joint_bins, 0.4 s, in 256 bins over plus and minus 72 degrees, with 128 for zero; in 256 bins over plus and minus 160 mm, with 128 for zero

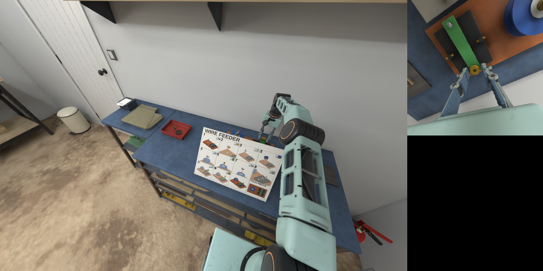R joints 2 76 16 32 -16 73 -159, 732 24 888, 0 0 -100, 25 97 0, 37. Torso joints 404. Base. Camera -5 165 1542, 65 26 -71, 37 -93 0

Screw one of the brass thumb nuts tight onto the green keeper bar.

128 128 128 127 128 128 125 0 128 128 128 128
